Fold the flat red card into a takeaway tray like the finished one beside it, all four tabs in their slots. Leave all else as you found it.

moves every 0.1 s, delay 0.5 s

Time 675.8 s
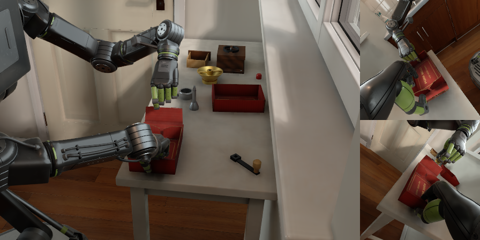C530 R481659466503598519514480597000t516539623i516555624m507546561r490543556l478542551e418602392 L486639513498600492513509599027t516482607i516424607m506456574r490460566l479461560e438625577

Lt502514515i498482516
Lt498523516i499477514
Lt498524509i501482507
Lt499515502i501492501
Lt500507498i501495499
hold
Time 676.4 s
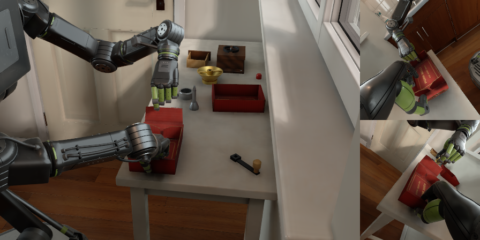C530 R481659466503598519514480597000t516539623i516555624m507546561r490543556l478542551e418602392 L486639513498600492512509599032t517485611i515419614m506456574r490460566l479461560e438625577

hold
hold
L499499502499500500500t500498501i500502501
L500498505t500495502i500504502
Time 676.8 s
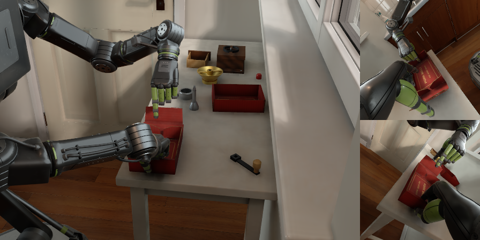C530 R481659466503598519514480597000t516539623i516555624m507546561r490543556l478542551e418602392 L486639513498600492512509599068t516510624i515398625m506456574r490460566l479461560e438625577

L501497507498500500500
L501497509498500500500t500494501i500503501
L501497511498500500500t500484503i500512503m500500498r500500498l500500498
L501496511t499497500i499503500m501500500r500501500l501500500
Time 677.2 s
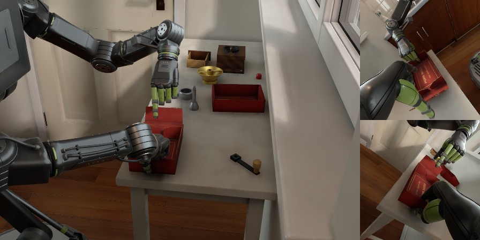C530 R481659466503598519514480597000t516539623i516555624m507546561r490543556l478542551e418602392 L486639513498600491513509599072t516512623i515394624m506456574r490460566l479461560e438625577

L501496511498500500500t499499499m500500501r500500501l500500501
L501497512m500500501r500500501l500500501
L501498512498500501500t500500499i500496498
L501499512t500497499i500502498
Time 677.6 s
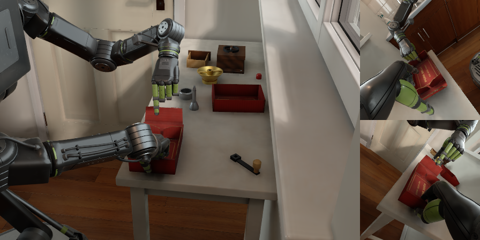C530 R481659466503598519514480597000t516539623i516555624m507546561r490543556l478542551e418602392 L486638516498599489512511599062t516505625i516400626m506456574r490460566l479461560e437625578

L501501512499500500500t500496500i500499499
L501501512498500500500t500496500i500492498
L501503511t500495500
L501504510498500500500t500492500i500506500m500500499r500500499l500500499
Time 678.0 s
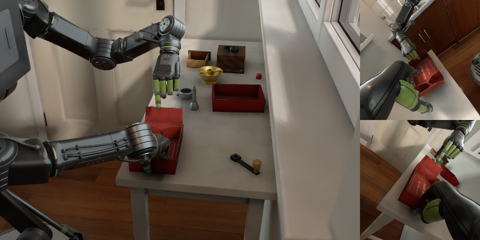C530 R481659466503598519514480597000t516539623i516555624m507546562r490543556l478542551e418602392 L487637521498599486512514598055t515501625i515407627m506456574r490460566l479461560e436624581

L500506509t500496500i500505500m500501500r499500500l501500500
L500508508498500501500t500496500i500510500m500500501r500500501
L500510505t500496500i500508499m500500501r500500501
L500511502499500500500i500510500
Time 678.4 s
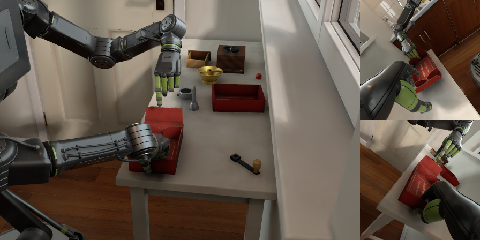C530 R481659466503598519514480597000t516539623i516555624m507546561r490543556l478542551e418602392 L488637526498599483512517598053t515497624i515402626m506456574r490460566l478461560e434624584

L500511499498500500500t500496500i500510500
L499511498t500497500i500509500
L499510498498500500500t500497500i500504500
L499509498t500492500i500505500
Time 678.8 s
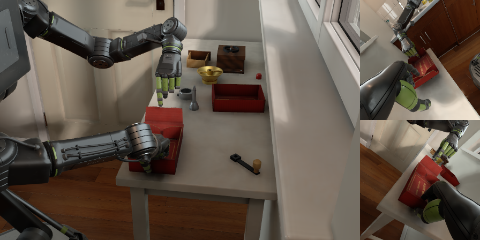C530 R481659466503598519514480597000t516539623i516555624m507546562r490543556l478542551e418602392 L488640530497598481512519597045t515492624i515407626m506457574r490460566l479461560e432625586

L499508498498500500500t500497500i500505500
L499506497t500497500i500505500
L499502492497500500500t500498499i500504499m500500499
L498499486496500500500t501489498i501511498m500500497r500500498l500500498
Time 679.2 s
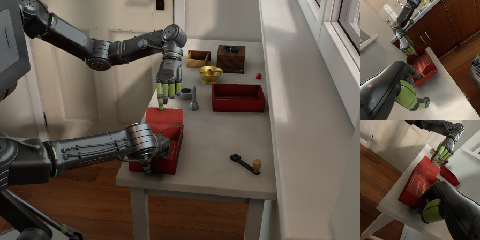C530 R481659466503598519514480597000t516539623i516555624m507546562r490543556l478542551e418602392 L488645530497598479512522597033t515487624i515421626m506457575r490460566l479461560e431627586

L498496484495500501500t500497500i500501500m500500499r500500499l499500500
L498495486494500501500t500496500i500505500l500500499
L498495487493499501500t500504501i500495501m500500502r500500501l500500501
L498497487493500501500i500497500
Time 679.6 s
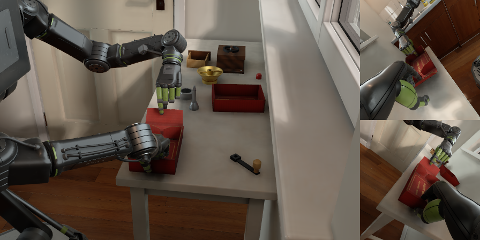C530 R481659466503598519514481597000t516539623i516555624m507546562r490543556l478542551e418602392 L488649529497597476512524596026t515482624i515426626m506457575r490460566l479461560e429628585

L498498486493500501500
L498500486493500500500t500501500
L498501486493500500500
L498502486494500501500
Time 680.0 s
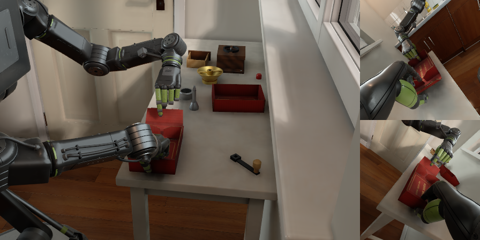C530 R481659466503598519514480597000t516539623i516555624m507546562r490543556l478542551e418602393 L487647522496595468512532594018t515477624i515431625m506457573r490460565l479461559e429630582

L498503486495500501500
L498505487496500500500
L498505488
L498506487t500497500
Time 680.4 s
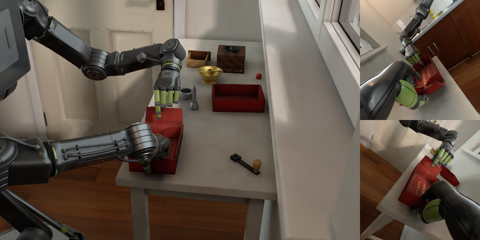C530 R481659466503598519514480597000t516539623i516555624m507546562r490543556l478542551e418602393 L487647516495591459511542590022t515479624i515427625m506457574r490460566l479461560e428633579

L498505489501500500500t500496500
L498505490502500500500
L498506491508500499500t500495500
L499509493513500499500
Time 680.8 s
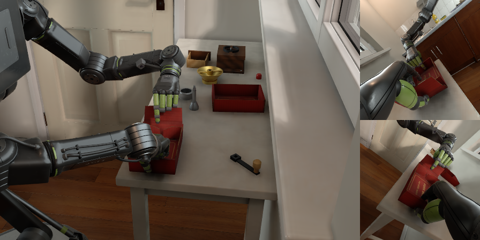C530 R481659466503598519514481597000t516539623i516555624m507546562r490543556l478542551e418602393 L486648510494588452511548587025t515482624i515427625m506457574r490460566l479461560e427635576

L499512494515500499500t500496500
L499513496515500500500t500496500i500503500
L498513498512500500500t500492498i500507499m500500499r500500503
L498514500509500501500t501484496i502516497m500500497r500500501l501499498
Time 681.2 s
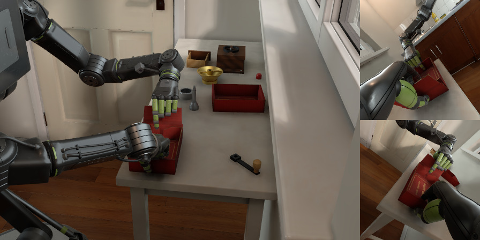C530 R481659466503598519514481597000t516539623i516555624m507546562r490543556l478542551e418602393 L486650506495589455511546588024t515481625i515427625m506457574r490459563l478461559e427636574

L499515501506501502500t502476493i503524493r500499499l501499498
L499515502504501502500t502478493i503520493m500500497r500499498l501499498
L500507502502500501500t502480493i502513495m500500497
L500507502t502483494i500502499m500500497r499499498l500500498
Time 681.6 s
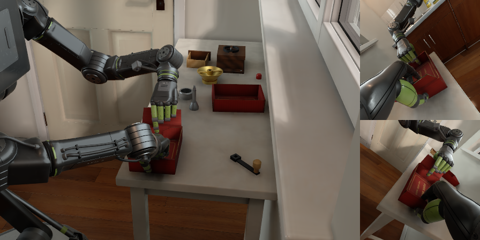C530 R481659466503598519514481597000t516539623i516555624m507546562r490543556l478542551e418602393 L486652505498596473512527596018t515476625i515429625m506457574r490459561l478461558e430634573

L500506502t502480492i501507497m500500497l500500498
L500506503i501508496m500500497r500499498l500499498
Lm500500497r500500498l500499498
L500505503t502482493m500500497l500499498
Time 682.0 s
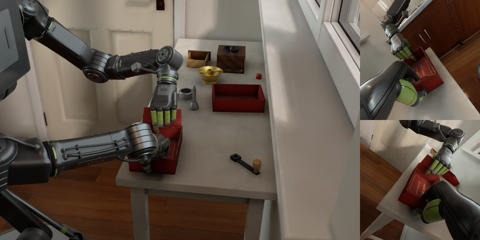C530 R481659466503598519514481597000t516539623i516555624m507546562r490543556l478542551e418602393 L485655506499598481513519597000t516466622i518450619m506456571r490457561l479460555e431633573

Lt502483493i502510495m500500497
L500505502m500500497
L500505501m500500497r500501499l500499499
hold
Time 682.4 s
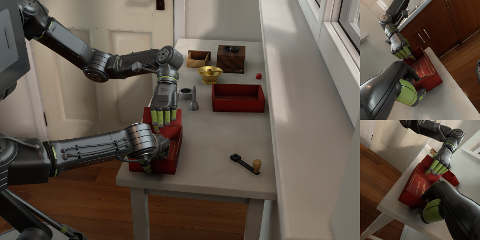C530 R481659466503598519514480597000t516539623i516555624m507546562r490543556l478542551e418602393 L486655507498598481513519597000t516464621i518449620m506454569r490455559l479459553e431632574

L499505501
hold
hold
Lt502484494
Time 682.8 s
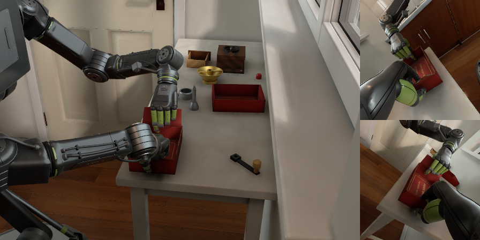C530 R481659466503598519514480597000t516539623i516555624m507546562r490543556l478542551e418602393 L486655507498598481513519597000t516463621i518448620m506453567r489455559l478459552e431632574

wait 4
L500503501t502485494
L500501500t502486495i501509496
L500499500
L500498500t502487495i500508496m500501499
L500494501t502481494i501513495m500501499r500501499
L500489501t501484495i500509496m500501498
L500484503t501489498i500505499r500501499
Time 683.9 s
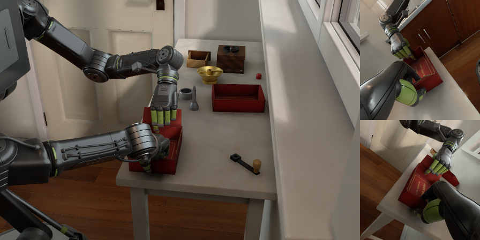C530 R481659466503598519514480597000t516539623i516555624m507546562r490543556l478542551e418602393 L486655507498598481513519597000t516463621i519449620m506453566r489455559l478458551e431632574

L500480506t500494499i499502499m500501499
L501477511t500498499i501502499m500500501
L502476514t501500499i502504498r500500501
L502476517t501502499i502505497
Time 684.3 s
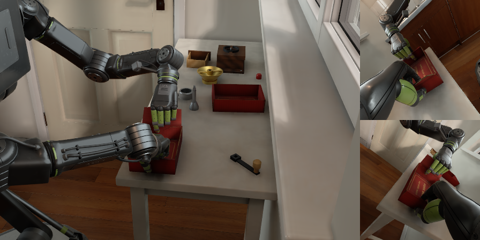C530 R481659466503598519514480597000t516539623i516555624m507546561r490543556l478542551e418602393 L486654507498598482513518597000t516464622i518449621m506453565r489455558l478458551e432632574

L502476519
Rt502510496i503484494 L502478519t500502499i501511496
Rt501508497 L502480518t500509500i501508497m500501502r500501501l500501501
Rt501506498 L502483517t499511501i499508498m500501504r500501502l501503503
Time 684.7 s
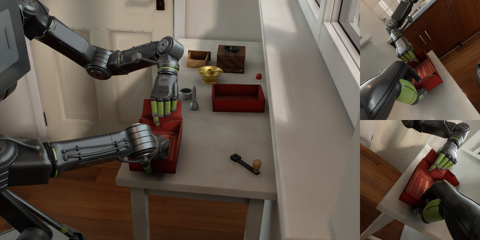C530 R481659466503598520514480597000t515540623i516556624m507546561r490543556l478542551e418602393 L486647508497598481512519597002t516464623i517441624m506454564r489455557l478458551e433630575

L501487514t499509501i498509498m500501505r501504504l500501504
L499494506t499505501i496500500m500501505r500502503l500501503
Rt501511496 Lt500501501i497496501m500501504r500501502l500499504
Rt502513495 Lt500498500i498496501m500502504r500500502l501501504
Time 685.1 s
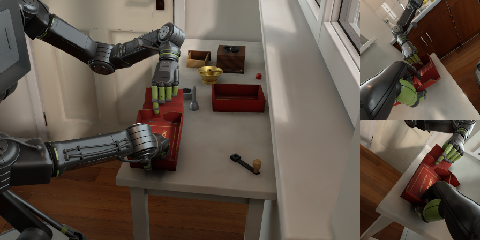C530 R481660467503598520514480597000t515544622i515561625m507545562r490543556l478542551e418603393 L486639513497598481512519597014t516469623i519427626m506453565r489455558l478458551e435627578

Rt502514494 Lt500498500m500500502r500500502l501501504
Lm500500501r500500502
Li500499500m500500501r500500501
Lr500501501
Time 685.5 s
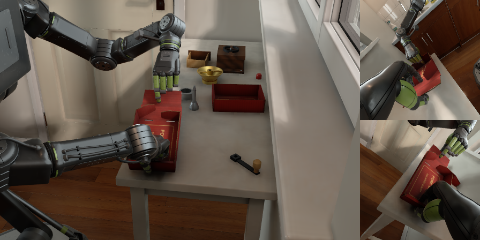C530 R481660466503598520514480597000t515540623i517556624m507545562r490543556l478542551e418603393 L487634519498598481512519597022t515481624i517432624m506455570r490458562l478460555e436624581

hold
Lr500501501
hold
hold
hold
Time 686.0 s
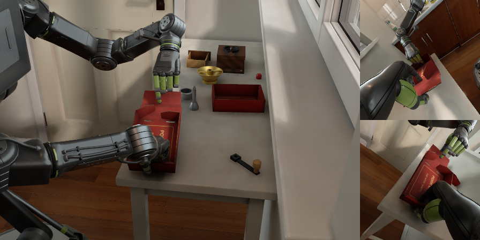C530 R481660466503598519514481597000t515539623i517555623m507545562r490543556l478542551e418603393 L487634519497598481512519597022t515479624i515428625m506456574r490458565l479461559e436624581

hold
hold
hold
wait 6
Rt503515494i502488495
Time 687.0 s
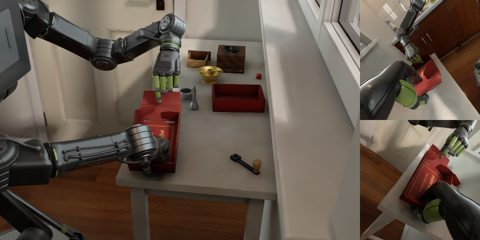C530 R481660466503598519514481597000t515539623i517555623m507545562r490543556l478542551e418603393 L487634519497598481512519597022t515479624i515427625m506456574r490459566l479461559e436624581

hold
hold
hold
hold
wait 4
